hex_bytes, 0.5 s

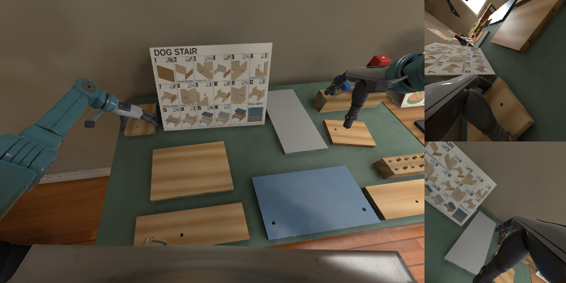R 330 322 327, 0 100 0, 1 0 100, 96, tips 15 -12 123, 21 106 124, 4 106 125. L -298 555 455, -2 99 17, -99 0 -12, 96, tips 16 17 120, 21 -113 121, 4 -111 124. Base. Camera 1368, 0 83 56, 100 0 0

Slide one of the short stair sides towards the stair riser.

800800800800800800000800800800800800800800800800A7087D7937B580B62B000800800800800800800800800800800800800
